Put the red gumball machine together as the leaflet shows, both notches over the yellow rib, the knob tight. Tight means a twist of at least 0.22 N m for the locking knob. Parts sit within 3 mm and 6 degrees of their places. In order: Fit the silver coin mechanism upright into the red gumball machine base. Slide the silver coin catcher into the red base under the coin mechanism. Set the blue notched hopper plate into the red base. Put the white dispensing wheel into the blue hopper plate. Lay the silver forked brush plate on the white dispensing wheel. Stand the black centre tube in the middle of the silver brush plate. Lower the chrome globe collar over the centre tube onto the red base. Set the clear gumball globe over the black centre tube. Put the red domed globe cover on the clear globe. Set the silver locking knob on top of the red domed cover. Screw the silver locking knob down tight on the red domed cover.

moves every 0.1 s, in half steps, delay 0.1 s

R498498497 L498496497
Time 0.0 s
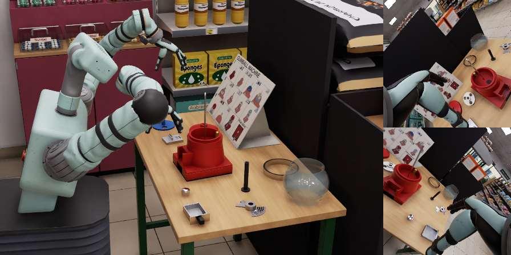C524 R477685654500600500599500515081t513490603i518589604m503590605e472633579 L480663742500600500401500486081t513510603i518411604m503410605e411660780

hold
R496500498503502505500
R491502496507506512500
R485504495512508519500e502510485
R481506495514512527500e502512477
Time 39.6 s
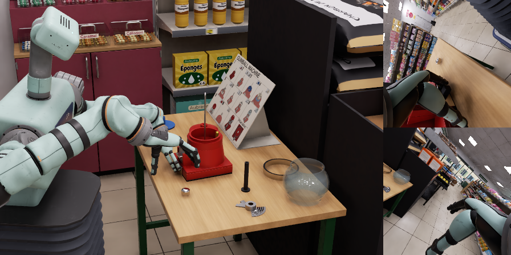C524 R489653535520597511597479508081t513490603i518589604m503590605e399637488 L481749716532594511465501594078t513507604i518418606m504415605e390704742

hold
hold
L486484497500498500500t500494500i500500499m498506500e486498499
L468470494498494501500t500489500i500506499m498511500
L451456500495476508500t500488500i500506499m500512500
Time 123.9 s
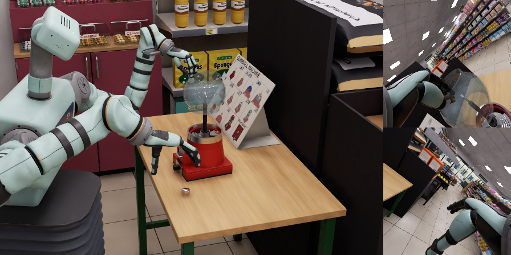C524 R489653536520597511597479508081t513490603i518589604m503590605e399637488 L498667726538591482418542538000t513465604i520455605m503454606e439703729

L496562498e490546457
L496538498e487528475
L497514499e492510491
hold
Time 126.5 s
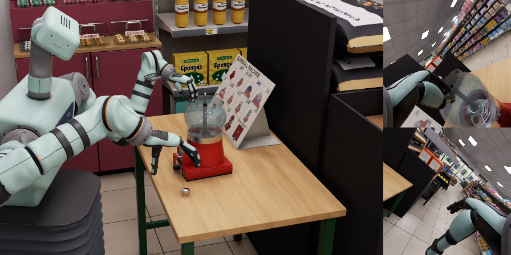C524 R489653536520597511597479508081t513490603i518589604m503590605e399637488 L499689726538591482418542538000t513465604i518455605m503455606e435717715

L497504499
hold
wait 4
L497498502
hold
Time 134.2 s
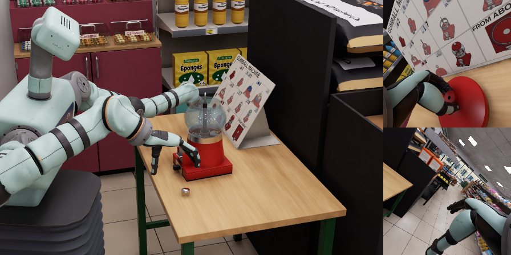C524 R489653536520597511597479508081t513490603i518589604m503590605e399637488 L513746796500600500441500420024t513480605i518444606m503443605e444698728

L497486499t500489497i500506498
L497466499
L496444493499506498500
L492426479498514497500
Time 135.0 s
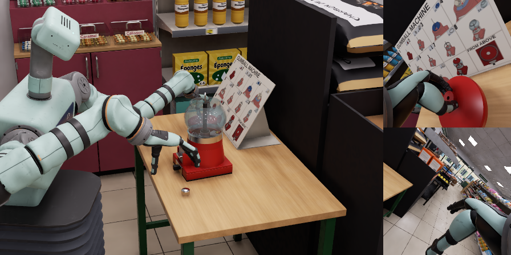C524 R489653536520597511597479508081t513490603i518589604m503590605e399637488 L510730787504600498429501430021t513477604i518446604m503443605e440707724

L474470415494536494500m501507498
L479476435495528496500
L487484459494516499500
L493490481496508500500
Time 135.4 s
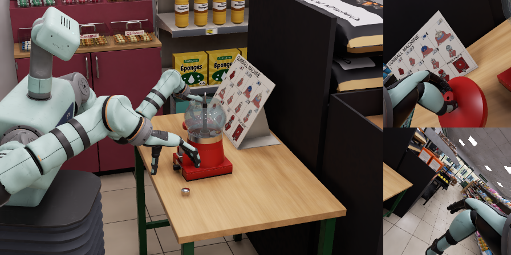C524 R489653536520597511597479508081t513490603i518589604m503590605e399637488 L505724769508599494414504450020t513477604i517446605m503443605e436717716

L499494494497502499500
hold
hold
R494494499 L497492499
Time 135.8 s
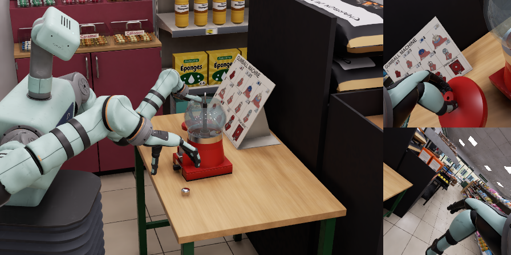C524 R489653536520597511597479508081t513490603i518589604m503590605e399637488 L505724766508599492412503452020t513477604i517446605m503443605e436717715

R494482499e502492499 L497480499e494482509
R493468497e502482499 L498466501e486466511
R492458498499500498500e505476497 L497454499499500498500e483452510
R493452500e511476498 L494448499e485448509
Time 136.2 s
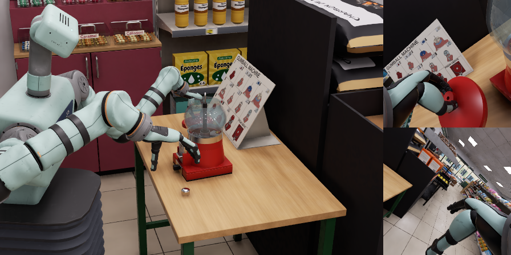C524 R489649536520597511597479508081t513490603i518589604m503590605e399635488 L505720766509599492412503452020t513477604i517446605m503443605e434713717

R494444499e513472499 L497442499e488446512
R499452498e512472500 L499452498e491450508
R500460500e507472500 L499458498e490452504
R499460498e503468501 L499456498e489452505
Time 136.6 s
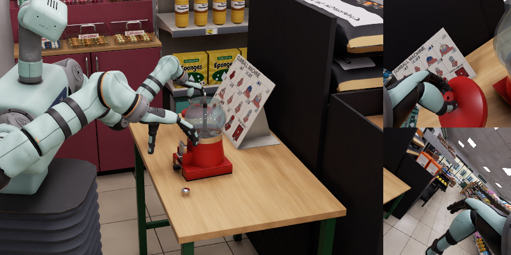C524 R488638536521597511597478509081t513490603i518589604m503590605e400628488 L505709766509599491412504452020t513477604i517446605m503443605e432702719

R496458498e503466501 L497456499e491452505
R497458499e504466502 L496456500e491452505
R497460499e504466502 L497456499e491452505
R499460498e503466501 L498458501e493454504
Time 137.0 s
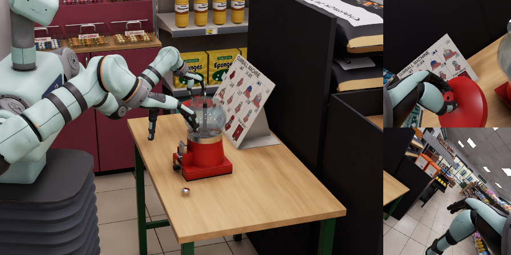C524 R488630536521597511597478509081t513490603i518589604m503590605e401620488 L505702766509599491412503452020t513477604i517446605m503443605e429692720

R499462498e504466502 L498460501e493456504
R499464498e501466502 L499462498e492456502
R499460498e501462502 L499458498e491454505
R497458499e502462503 L497456499e491452505
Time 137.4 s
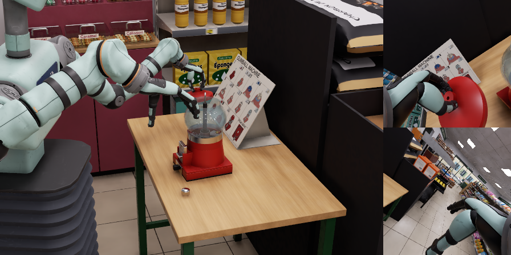C524 R488621535521597510597478509081t513490603i518589604m503590605e401612489 L505693766509599491412503452020t513477604i517446605m503443605e428682721

R497464499e501462502 L497462499e490454506
R499474498e498464501 L497472499e487458506
R499488498501500502500e500478500 L497484499e490476506
Le496492505
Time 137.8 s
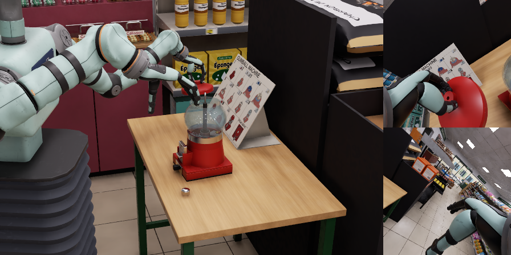C524 R489614536521597511597478508081t513490603i518589604m503590605e400604489 L505685766509599491412503452020t513477604i517446605m503443605e425672722

L499498498501500502500
L499494498
Lm500508497
hold
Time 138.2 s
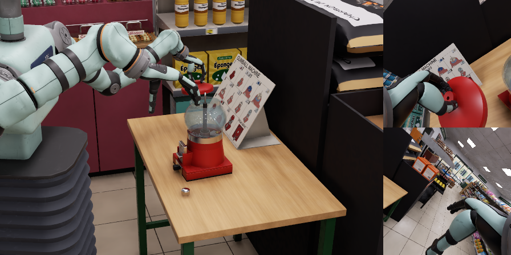C524 R489614535520597511597479508081t513490603i518589604m503590605e400603489 L505685766508599491412503452020t513477604i517446605m503443605e425671723

L497482488500498500500
L501466471502494499500
L505450450503490501500
L509434431502486503500
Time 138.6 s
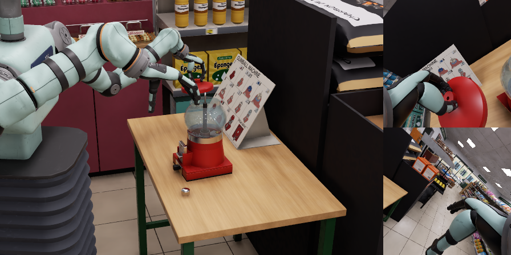C524 R489614536520597511597479508081t513490603i518589604m503590605e400603489 L505682763508599492413503450020t513477604i517446605m503443605e425672721

L512424420503484505500
L511424415503482505500
R497496499 L509430412503480505500
L510438409504480507500
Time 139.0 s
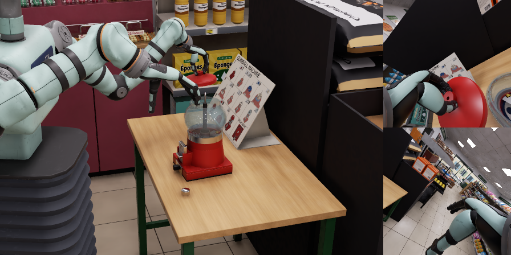C524 R489614535520597511597479508081t513490603i518589604m503590605e400603489 L507670750507600495419503442020t513477604i517446605m503443605e434671712

L513458403504480507500
L514482397503480505500
L510512417501482506500
L505538450501486506500
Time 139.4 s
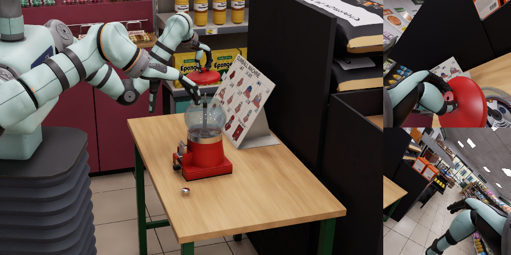C524 R489614535520597511597479508081t513490603i518589604m503590605e400603489 L510660727503600499430502429020t513477604i517446605m503443605e444670695

L501546478502492503500
L500542496
L498526501
L497508502
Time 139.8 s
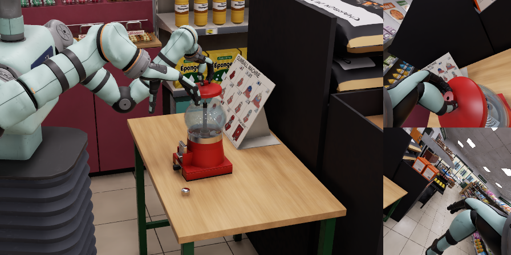C524 R489614535520597511597479508081t513490603i518589604m503590605e400603489 L511670719500600501435501424020t513477604i517446605m503443605e441674691

hold
hold
L500496500e500498507
L500500500501500502500e501498509
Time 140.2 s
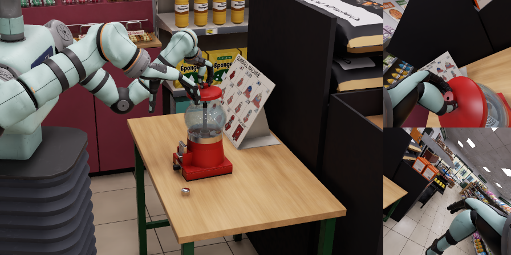C524 R489614535520597511597479508081t513490603i518589604m503590605e400603489 L511672719500600500435501424020t513477604i517446605m503443605e440675691

L500504500502498503500
L502506499500500504500
L503508498500500504500
L498496501500500500500
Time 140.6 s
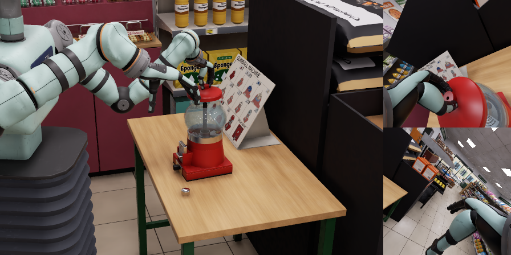C524 R489614535520597511597479508081t513490603i518589604m503590605e400603489 L512672719498600501435500424020t513477604i517446605m503443605e440674692

L500496500500500500500
hold
hold
hold
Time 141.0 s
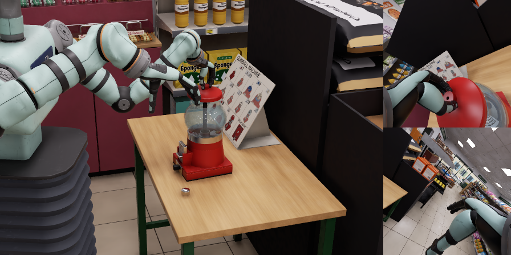C524 R489614535520597511597479508081t513490603i518589604m503590605e400603489 L512672719497600502435500424020t512477604i517446605m503443605e441674691

hold
hold
L497498499
L499504498501500502500
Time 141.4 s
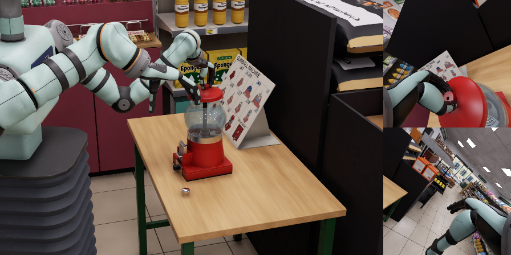C524 R489614535520597511597479508081t513490603i518589604m503590605e400603489 L512672719498600502435500424020t512477604i517446605m503443605e441674691

L499506498
L498506501
L497508502500502500500
L497508502
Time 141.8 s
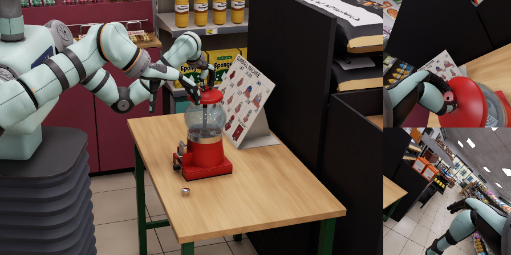C524 R489614535520597511597479508081t513490603i518589604m503590605e400603489 L513674719497600502435500424020t512477604i517446605m503443605e440675692

L497506502
L497506499
L497506499
L498508501
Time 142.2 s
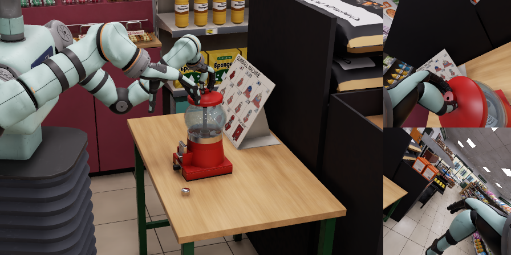C524 R489614535520597511597479508081t513490603i518589604m503590605e400603489 L512677719497600502435500424020t512477604i517446605m503443605e439676692

L498508501
L497506502
L497506502t500487497i500507498m501508497
L497508499
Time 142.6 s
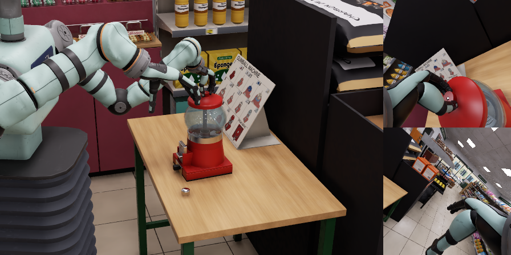C524 R489614535520597511597479508081t513490603i518589604m503590605e400603489 L512679719497600502435500424020t512477604i517446605m503443605e437677693

L497506499
L498502501
hold
hold
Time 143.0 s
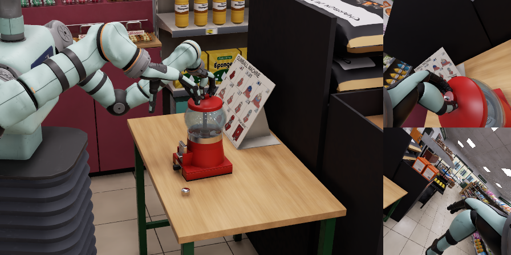C524 R489614535520597511597479508081t513490603i518589604m503590605e400603489 L512682719497600502435499424020t512477604i518446605m503443605e436677693

hold
hold
L497496502
hold
L497496502
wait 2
Lt501492498i500504499m500505498
Lt500499500i500501500m500501500
L497494502t500501500i500499500m500499500
Lt500502500i500498500m500498500
L498494501t500502500i500498500m500498500
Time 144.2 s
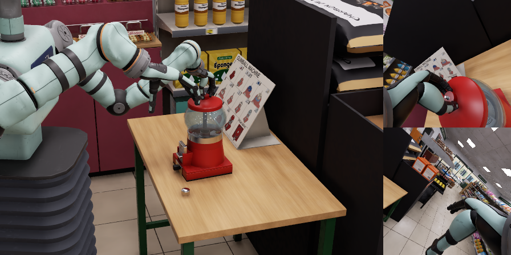C524 R489614535520597511597479508081t513490603i518589604m503590605e400603489 L512681719497600502435499424023t512479605i518445605m503442605e436677693

L498490501t500502500i500497500m500497500
L498476501t500507500i500492500m500492500
L497462499499502498500t500509500i500490500m500492500
L495458496499516494500t500507500
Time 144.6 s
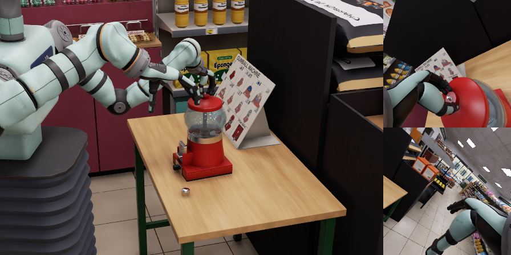C524 R489614535520597511597479508081t513490603i518589604m503590605e400603489 L512679719497600502435500424030t512482605i518441605m503438605e438676693

L490462492498530489500e489504521
L485470488497540483500i500498500
L480478482492546479500
L472482477490550480500
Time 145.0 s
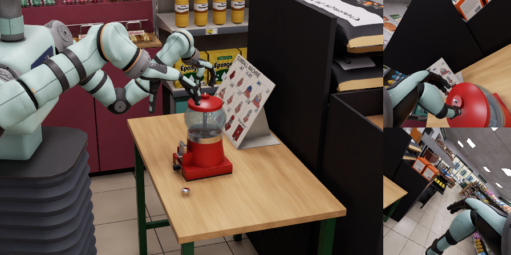C524 R489614535520597511597479508081t513490603i518589604m503590605e400603489 L511671717505600501421505439043t512489605i518433605m503432605e436677696

L468484475491552482500
L463482474495552484500
L457482472497554488500
L454482472498554489500
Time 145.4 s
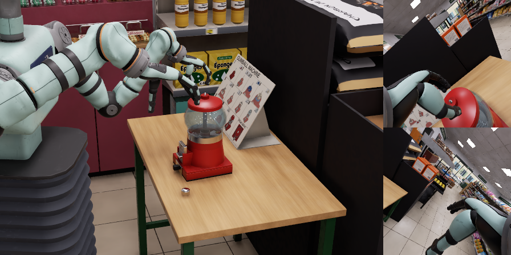C524 R489614535520597511597479508081t513490603i518589604m503590605e400603489 L505668711517598491405514472044t512489605i518433605m503432605e427682699

L453482473496554490500
L452486471493554493500
L453488470490554495500
L454490472487552498500
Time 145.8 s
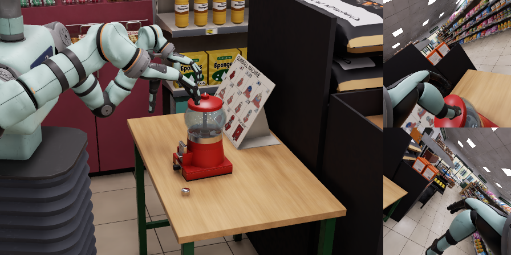C524 R489614535520597511597479508081t513490603i518589604m503590605e400603489 L495664704520596482403522511044t512489605i518433605m503432605e421684704

L458492474485550502500
L466494479487540501500
L476494484489528502500e493494516
L486496492494516501500
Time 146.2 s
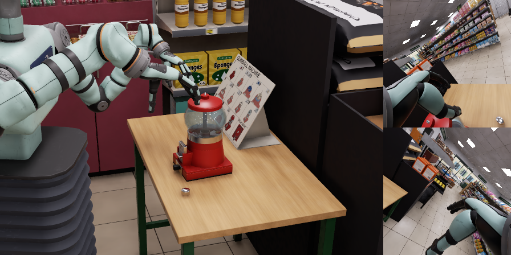C524 R489614535520597511597479508081t513490603i518589604m503590605e400603489 L487663698513594470412525540044t512489605i518433605m503432605e416682713

hold
hold
hold
B498500503
